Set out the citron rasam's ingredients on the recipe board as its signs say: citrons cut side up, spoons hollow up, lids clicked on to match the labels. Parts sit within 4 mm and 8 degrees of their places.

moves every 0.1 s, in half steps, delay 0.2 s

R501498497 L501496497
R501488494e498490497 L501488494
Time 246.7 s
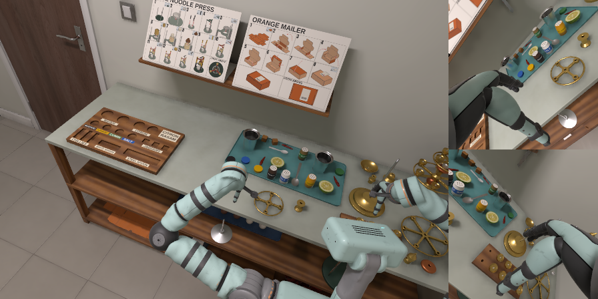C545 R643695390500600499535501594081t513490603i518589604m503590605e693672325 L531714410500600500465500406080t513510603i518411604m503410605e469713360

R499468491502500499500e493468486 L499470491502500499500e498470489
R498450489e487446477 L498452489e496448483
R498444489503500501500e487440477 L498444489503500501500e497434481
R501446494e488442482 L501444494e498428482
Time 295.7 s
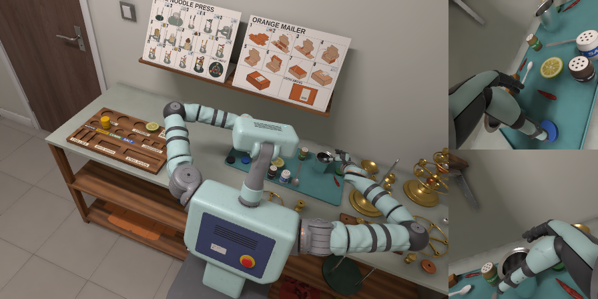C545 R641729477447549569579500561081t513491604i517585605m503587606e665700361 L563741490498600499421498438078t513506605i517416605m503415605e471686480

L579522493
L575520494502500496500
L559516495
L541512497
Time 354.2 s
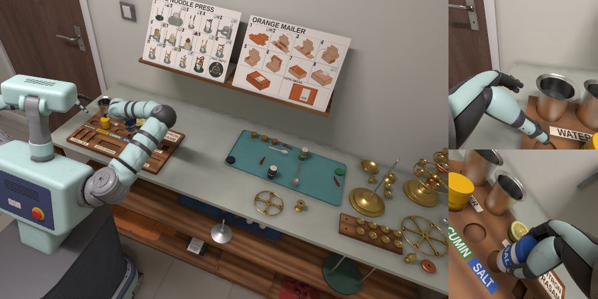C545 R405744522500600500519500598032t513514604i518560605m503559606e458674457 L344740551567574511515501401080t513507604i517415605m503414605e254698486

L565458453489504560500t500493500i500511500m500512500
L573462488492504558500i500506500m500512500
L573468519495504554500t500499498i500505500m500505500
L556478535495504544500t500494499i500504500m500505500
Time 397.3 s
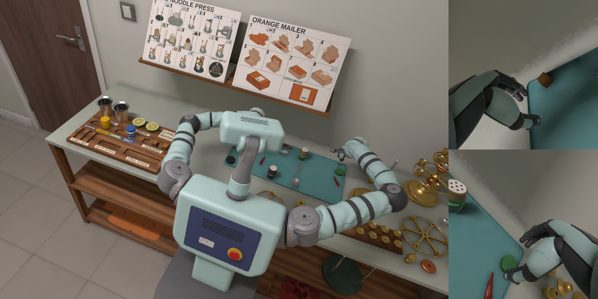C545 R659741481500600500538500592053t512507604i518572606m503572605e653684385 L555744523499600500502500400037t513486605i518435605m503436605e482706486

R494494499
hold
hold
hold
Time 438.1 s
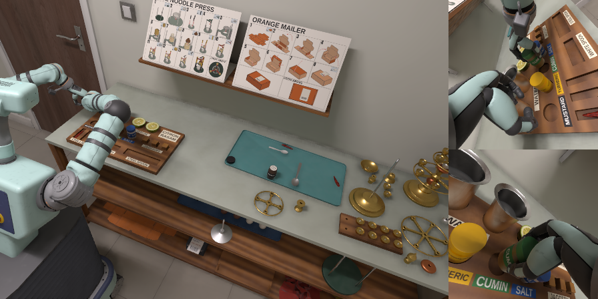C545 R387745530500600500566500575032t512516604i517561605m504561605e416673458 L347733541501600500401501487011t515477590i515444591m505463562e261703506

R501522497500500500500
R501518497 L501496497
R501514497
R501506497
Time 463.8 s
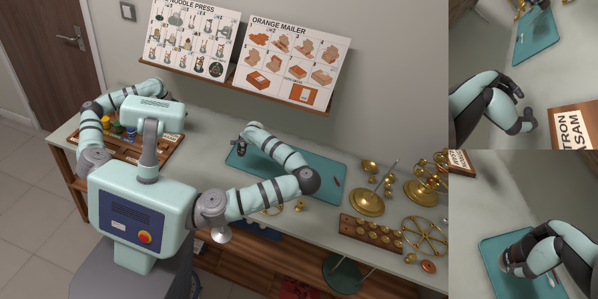C545 R538729480500600500493500600032t513516605i517561605m503560605e579678393 L462733529501600500401501486011t515477590i515444591m505463562e376703494

B498517500
B498523500
B497530500
B497536500
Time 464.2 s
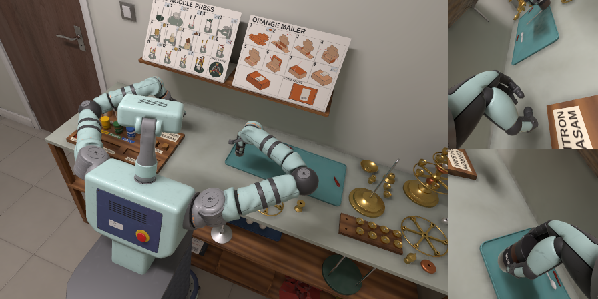C545 R532729482500600500493500600032t513516605i517561605m503560605e572678395 L456732531500600500401500486011t515477590i515444591m505463562e369703496

B496541499
B496546499
B495552500
B495556500
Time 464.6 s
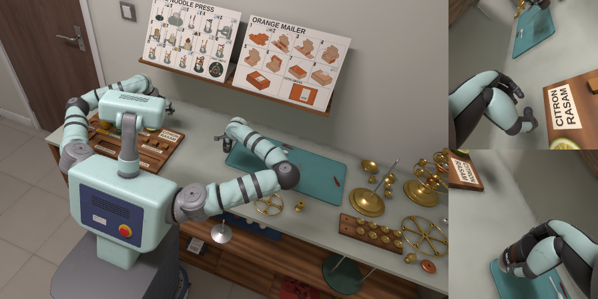C545 R517729486500600500493500600032t513516605i517561605m503560605e555678400 L442733535500600500401500487011t515477590i515444591m505463562e352703501

B495560500
B494563500
B494566500
B494568500
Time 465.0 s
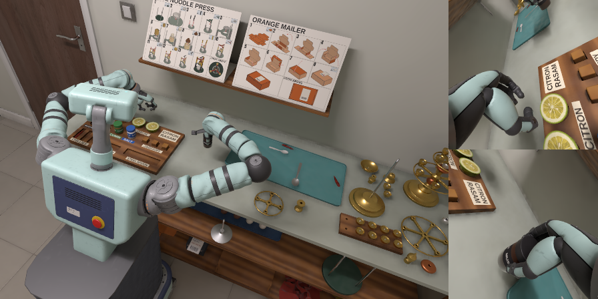C545 R489729494500600500493500600032t513516605i517561605m503560605e530678407 L414733543500600500401500487011t515477590i515444591m505463562e327703508

B494570500
B494571499
B494571499
B493572500
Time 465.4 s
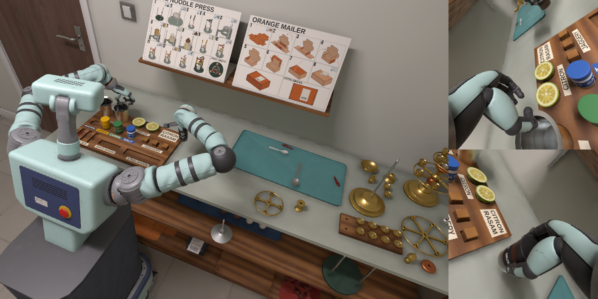C545 R463729501500600500493500600032t513516605i517561605m503560605e500678415 L388733550500600500401501487011t515477590i515444591m505463562e297703516

B493571500
B494569500
B494566500
B494564500
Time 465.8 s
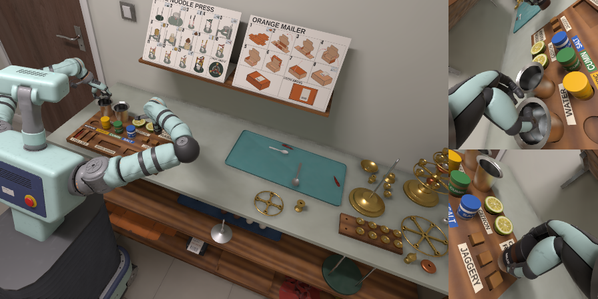C545 R429729511500600500493500600032t513516605i517561605m503560605e470678424 L353733560501600500401501487011t515477590i515444591m505463562e267703525

B495561499
Rt500517496i500489497m500495499 B495557499
B495552500
B495547500
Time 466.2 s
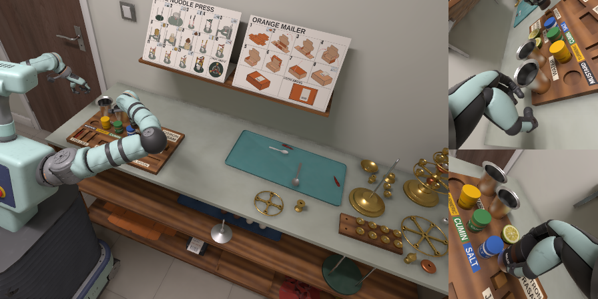C545 R403729518500600500494500600032t513516605i518561605m503561605e444678431 L328733568501600500401501487011t515477590i515444591m505463562e241703533

B496543500
B497537500
B498531500
B498525500
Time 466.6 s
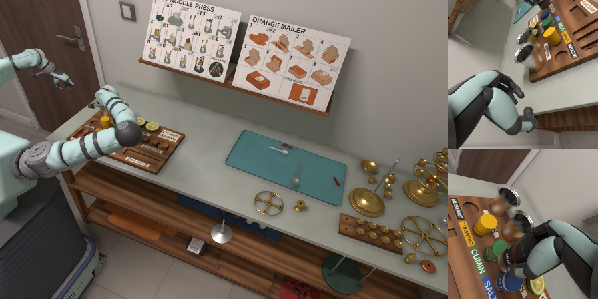C545 R386729523500600500494500600032t512516605i518561605m503561606e425678437 L311733572501600500401501487011t515477590i515444591m505463562e223703538

B498518500
B499512500
hold
hold
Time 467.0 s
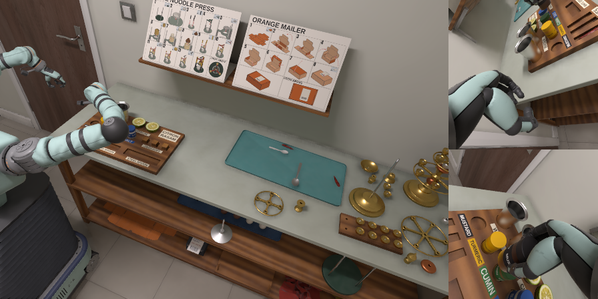C545 R376729526500600500493500600032t512516605i518561605m503561606e417678439 L301733575501600500401501487011t515477590i515444591m505463562e214703541

hold
hold
hold
Rt502517496
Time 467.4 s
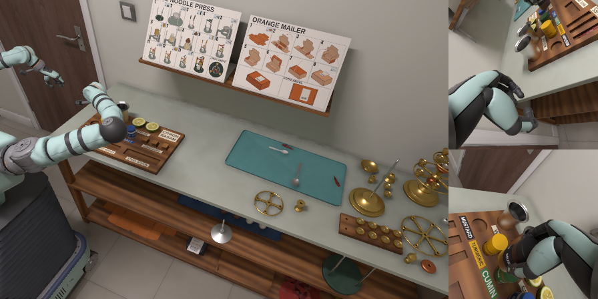C545 R377729526500600500494500600032t512516605i518561605m503561606e417678439 L301733576500600500401500487011t515477590i515444591m505463562e214703541

hold
hold
R484498508500494500500 L512498490
R464498521500488500500 L527498480
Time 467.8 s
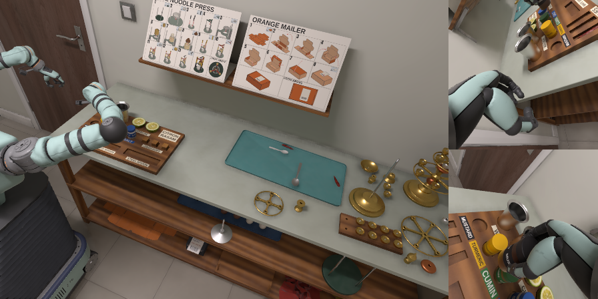C545 R376729526500600500493500600032t512516605i518561605m503561606e417678439 L301733576501600500401501487011t515477590i515444591m505463562e214703541

R447500535500482500500 L539498472
R433502544500474500500 L547496469
R428510547500470500500 L543496471500502500500
R431520545503470501500 L532498476
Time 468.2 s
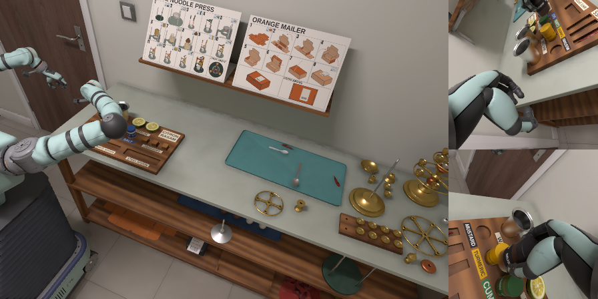C545 R368730532500600499483501598032t512516604i518561605m503561606e414679451 L308733571500600500401500487011t515477590i515444591m505463562e219703542

R440538537503470501500 L517496486
R455556527500472500500t503516496m501494498
R474556515500478500500
R491544504503486501500e497528517
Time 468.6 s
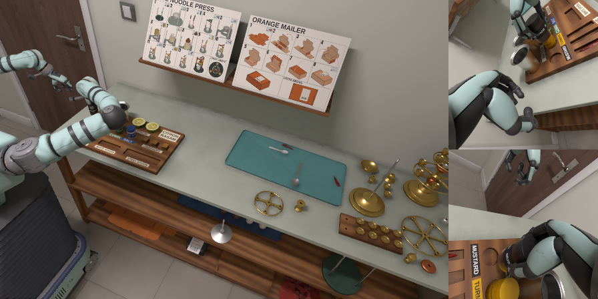C545 R354737542500600499461501592032t512516604i518561605m503561606e409685464 L314733568500600500401500488011t515477590i515444591m505463562e223703543

R498524497503492501500
R499504496
hold
hold
